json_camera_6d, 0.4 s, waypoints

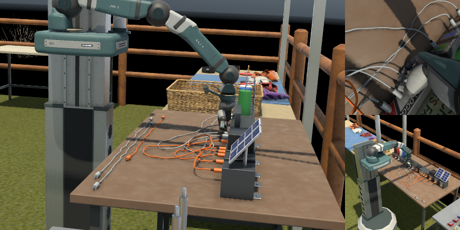R 192 80 1942, -9 90 -42, 8 43 90, 2, tips 19 34 107, 19 56 107, 7 46 62. Base. Camera 498, 4 -98 -21
{"arm": {"position": [0.192, 0.080, 1.942], "rotation": [-0.993, -0.052, 0.110, 0.078, 0.426, 0.901], "gripper": 0.002, "thumb": [0.019, 0.034, 0.107], "index": [0.019, 0.056, 0.107], "middle": [0.007, 0.046, 0.062]}, "base": [0.000, 0.000, 0.000]}

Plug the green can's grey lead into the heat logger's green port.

{"arm": {"position": [0.196, 0.081, 1.941], "rotation": [-0.993, -0.051, 0.111, 0.079, 0.426, 0.901], "gripper": 0.001, "thumb": [0.020, 0.050, 0.099], "index": [0.022, 0.041, 0.097], "middle": [0.007, 0.045, 0.063]}, "base": [0.000, 0.000, 0.000]}
